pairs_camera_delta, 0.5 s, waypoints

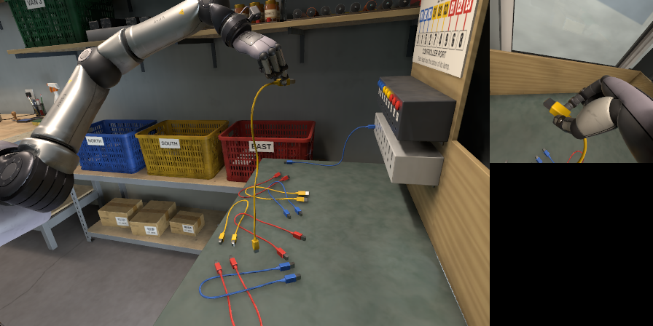R 72 -170 577, 46 74 49, 49 25 -84, 4, tips 16 27 104, 13 50 104, 6 38 52, -8 36 46. Base. Camera 521, -7 -92 -39

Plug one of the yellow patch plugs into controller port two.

position x=+0 y=+0 z=+0 grip=-4 thumb thumb_x=-1 thumb_y=+10 thumb_z=-3 index index_x=+2 index_y=-10 index_z=-3 ring ring_x=+0 ring_y=+0 ring_z=+0 | base forward=+0 left=+0 turn_left=+0.0
